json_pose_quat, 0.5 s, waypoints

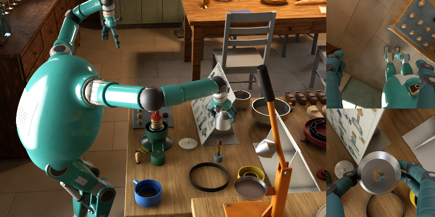R 519 -533 948, 38 18 -91, 46 -89 2, 63, tips 0 -43 145, 12 36 147, -12 37 146. L 375 229 1114, 0 0 -100, 0 -100 0, 126, tips 0 75 145, 12 -74 147, -12 -74 147. Base. Camera -537 -1581 1871, 49 71 -51, 82 -58 -2
{"right": {"position": [0.519, -0.533, 0.948], "rotation": [0.044, -0.948, -0.233, -0.212], "gripper": 0.063, "thumb": [0.000, -0.043, 0.145], "index": [0.012, 0.036, 0.147], "middle": [-0.012, 0.037, 0.146]}, "left": {"position": [0.375, 0.229, 1.114], "rotation": [0.001, 1.000, 0.000, 0.001], "gripper": 0.126, "thumb": [0.000, 0.075, 0.145], "index": [0.012, -0.074, 0.147], "middle": [-0.012, -0.074, 0.147]}, "base": [0.000, 0.000, 0.000]}

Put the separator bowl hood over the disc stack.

{"right": {"position": [0.474, -0.471, 0.980], "rotation": [0.122, -0.782, -0.585, -0.176], "gripper": 0.048, "thumb": [0.000, -0.022, 0.141], "index": [0.012, 0.018, 0.143], "middle": [-0.012, 0.022, 0.144]}}
